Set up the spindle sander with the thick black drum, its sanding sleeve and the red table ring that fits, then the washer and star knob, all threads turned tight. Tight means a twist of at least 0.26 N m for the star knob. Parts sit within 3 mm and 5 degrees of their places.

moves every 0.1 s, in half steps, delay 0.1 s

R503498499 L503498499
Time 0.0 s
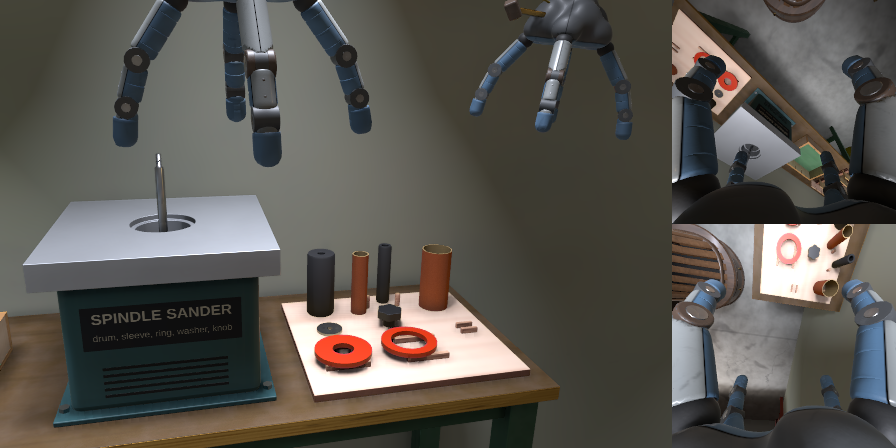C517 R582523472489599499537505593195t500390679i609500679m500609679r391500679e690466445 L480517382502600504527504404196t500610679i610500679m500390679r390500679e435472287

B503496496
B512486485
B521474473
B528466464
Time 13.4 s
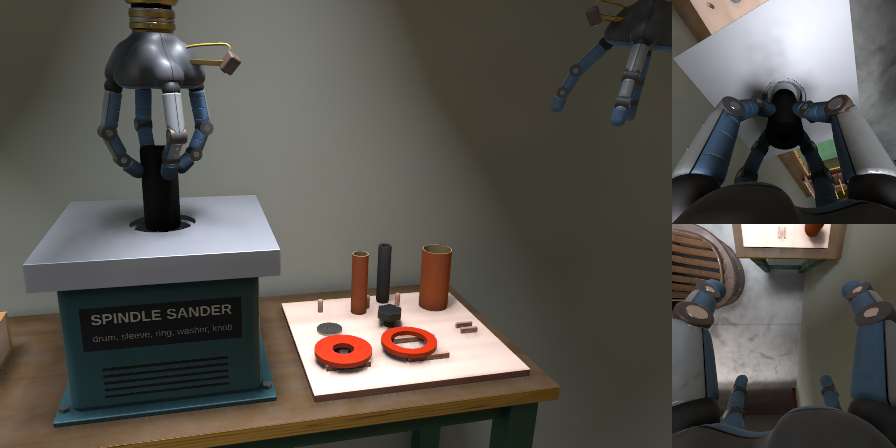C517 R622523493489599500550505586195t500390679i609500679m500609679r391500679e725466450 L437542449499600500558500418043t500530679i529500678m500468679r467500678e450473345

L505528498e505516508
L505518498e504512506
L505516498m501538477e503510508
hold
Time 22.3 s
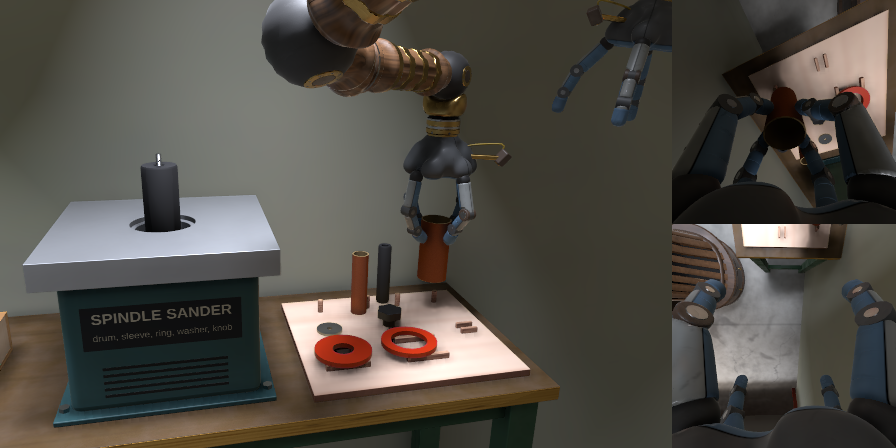C517 R623523493489599500550505586195t500390679i609500679m500609679r391500679e725466450 L547577501500600500558500418050t500535678i534500678m500466678r466500679e493496413

L444420472e455468477
L433424468e452468469
L427426466e451468466
L426428463e452468462
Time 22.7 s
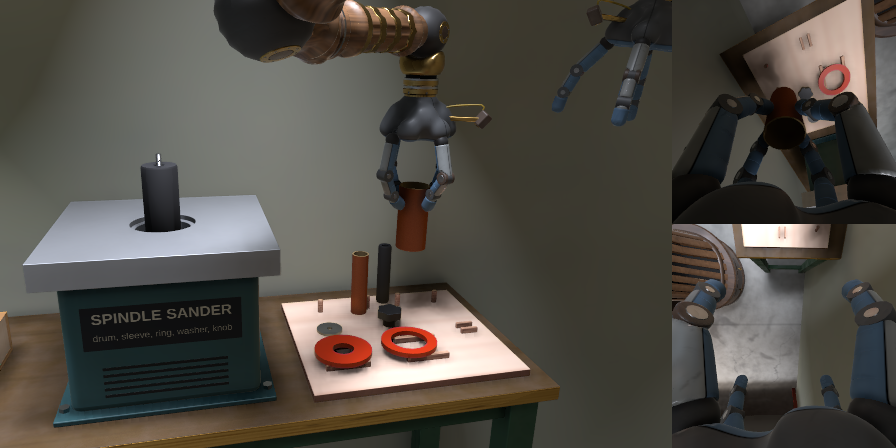C517 R622523493489599500550505586195t500390679i609500679m500609679r391500679e725466450 L533560495500600501558500419050t500535678i534500678m500466678r466500679e481489406

L423430462e455468461
L421432461e456468458
L421434461e458466458
L421436461e461470455
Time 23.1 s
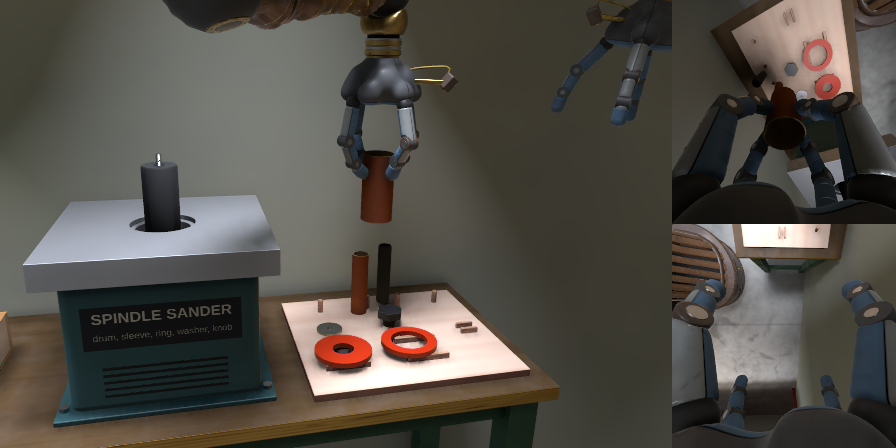C517 R622523493489599500550505586195t500390679i609500679m500609679r391500679e725466450 L516545487501600501558500419050t500535678i534500678m500466678r466500679e470482394

L419438460e465470457
L419440460e466468455
L417442460e468468454
L417442460e472468455
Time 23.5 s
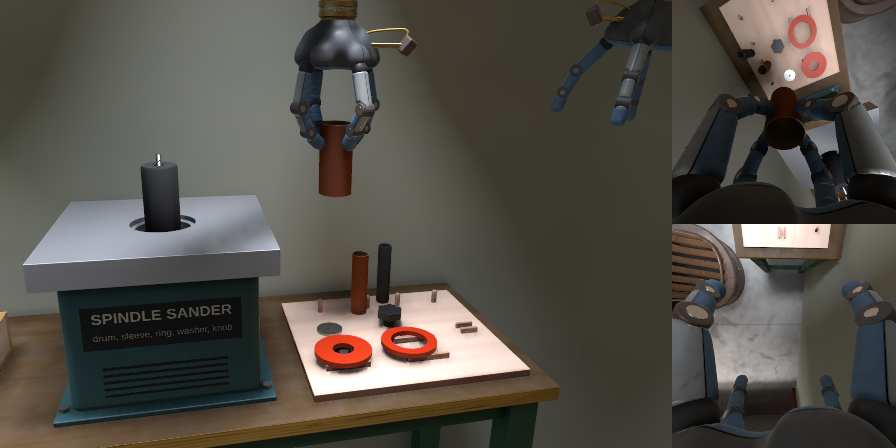C517 R622523493489599500550505586195t500390679i609500679m500609679r391500679e725466450 L498532478501600501558500418050t500535678i534500678m500466678r466500679e460475382

L417442460e474466456
L418446458e472448455
L416448457e471432448
L414450456e477444453
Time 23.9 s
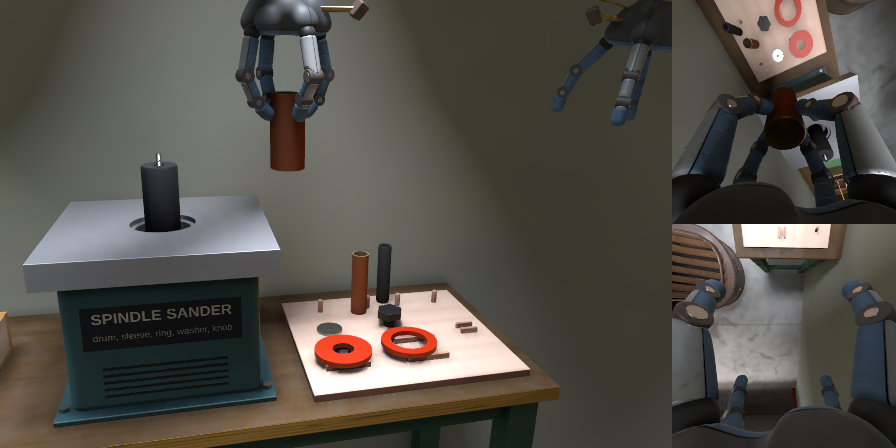C517 R622523493489599500550505586195t500390679i609500679m500609679r391500679e725466450 L478520469500600500558500418050t500535678i534500678m500466678r466500679e454466370

L411452457t500491496i487499495r513501494e484466453
L409458457e488476459
L410464455e490478460
L414476456
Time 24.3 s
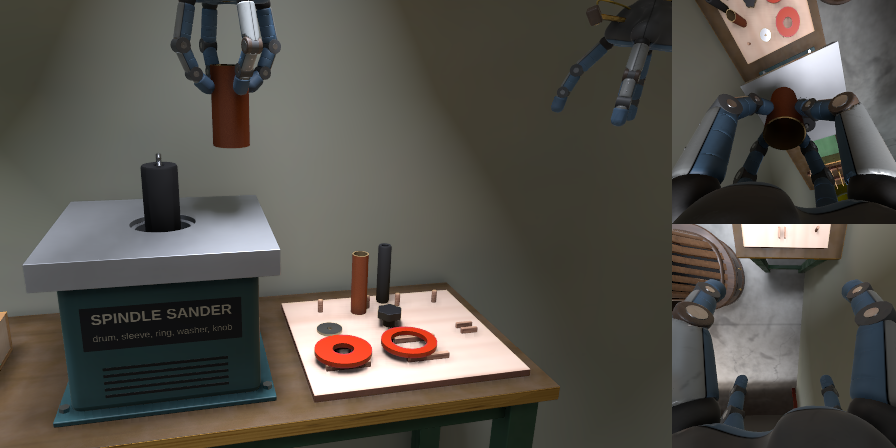C517 R622523493489599500550505586195t500390679i609500679m500609679r391500679e725466450 L458511459501600500558500418049t500535678i534500678m500466678r466500678e449457357

L418486458
L430502465
L444516472e499506480
L465522480e500506489
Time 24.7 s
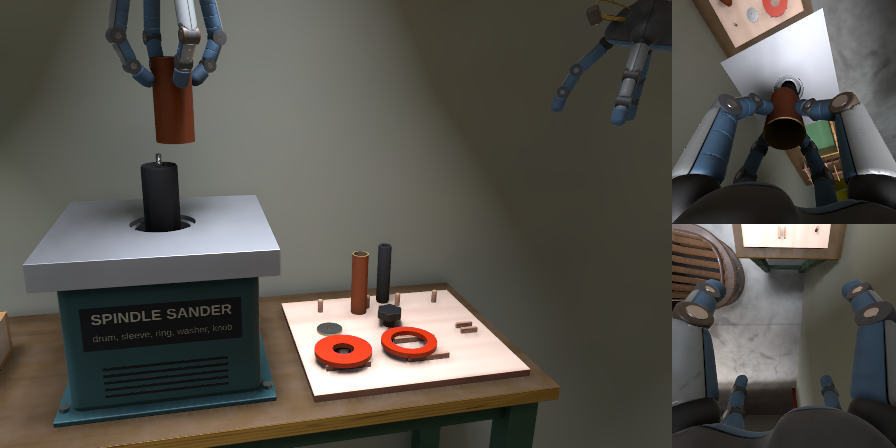C517 R622523493489599500550505586195t500390679i609500679m500609679r391500679e725466450 L441510451501600500558499419049t500535678i534500678m500466678r466501678e448456348

L482520487e501510498
L492514493e501508503
L499508497
hold
